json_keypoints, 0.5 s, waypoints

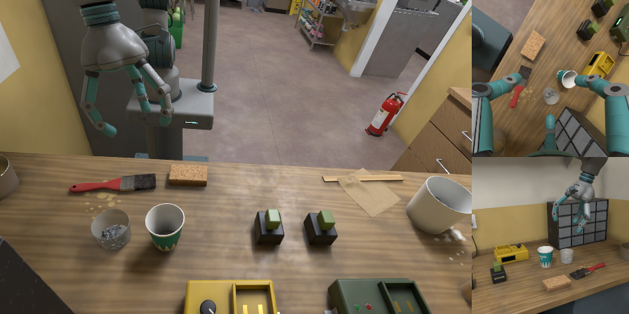R 516 42 260, 22 27 -94, 97 5 24, 113, tips 0 -72 179, 55 32 179, -55 32 179. Camera 989 174 609, -72 14 -68, 6 99 13
{"arm": {"points": [489.5, 9.2, 373.0, 451.7, 38.5, 244.4, 580.4, 44.6, 276.5], "thumb": [0.0, -72.0, 179.4], "index": [55.0, 31.7, 178.6], "middle": [-54.6, 31.6, 178.6]}}

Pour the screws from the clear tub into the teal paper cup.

{"arm": {"points": [529.5, -71.0, 280.8, 515.8, -10.6, 157.0, 641.0, -45.2, 203.0], "thumb": [0.0, -68.6, 179.1], "index": [59.0, 34.7, 178.6], "middle": [-60.1, 34.1, 178.8]}}
